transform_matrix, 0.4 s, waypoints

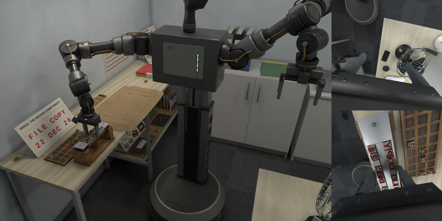R 415 -413 117, 0 0 -100, 5 -100 0, 59. L 354 525 501, 0 0 -100, 0 100 0, 110. Base. Camera 1315 448 976, -77 -36 -52, -41 91 -2
right matrix: 0.999 0.048 0.003 0.415 0.048 -0.999 -0.003 -0.413 0.002 0.003 -1.000 0.117; gripper: 0.059
left matrix: -1.000 0.000 0.000 0.354 0.000 1.000 0.000 0.525 0.000 0.000 -1.000 0.501; gripper: 0.110
base: 0.000 0.000 0.000

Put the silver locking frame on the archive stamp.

right matrix: 0.999 0.049 0.004 0.415 0.049 -0.999 -0.002 -0.412 0.004 0.002 -1.000 0.114; gripper: 0.048
